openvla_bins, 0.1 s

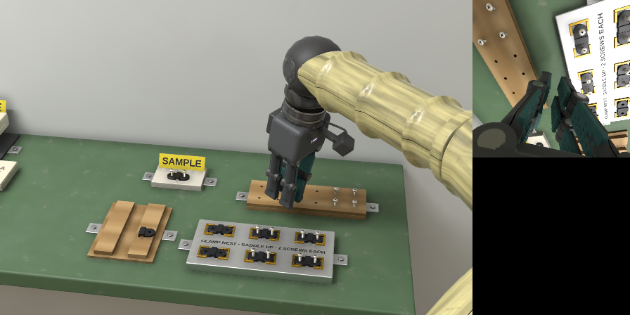R 78 51 1155, -13 77 62, -66 40 -64, 13. Camera 1533, 0 -84 -54

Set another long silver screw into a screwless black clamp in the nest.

137 125 131 128 102 112 29
